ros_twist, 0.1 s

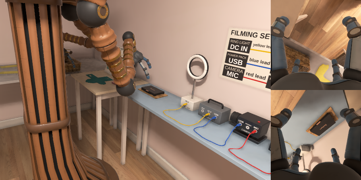R 544 209 185, 38 6 -92, 91 14 38, 187, tips 0 -103 179, 103 0 179, 0 103 179, -104 0 179. L 72 831 107, 0 0 -100, 0 -100 0, 195, tips 0 110 179, 110 0 179, 0 -110 179, -110 0 179. Camera -146 -1084 599, 43 83 -35, 90 -44 5

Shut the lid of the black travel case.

right_twist: {linear: {x: -0.016, y: 0.016, z: 0.026}, angular: {x: 0.05, y: -0.01, z: 0.00}}
right_gripper: {position: 0.195}
right_thumb: {thumb_x: 0.000, thumb_y: 0.000, thumb_z: 0.000}
right_index: {index_x: 0.000, index_y: 0.000, index_z: 0.000}
right_middle: {middle_x: 0.000, middle_y: 0.000, middle_z: 0.000}
right_ring: {ring_x: 0.000, ring_y: 0.000, ring_z: 0.000}
left_twist: {linear: {x: 0.000, y: 0.000, z: 0.000}, angular: {x: 0.00, y: 0.00, z: 0.00}}
left_gripper: {position: 0.195}
left_thumb: {thumb_x: 0.000, thumb_y: 0.000, thumb_z: 0.000}
left_index: {index_x: 0.000, index_y: 0.000, index_z: 0.000}
left_middle: {middle_x: 0.000, middle_y: 0.000, middle_z: 0.000}
left_ring: {ring_x: 0.000, ring_y: 0.000, ring_z: 0.000}
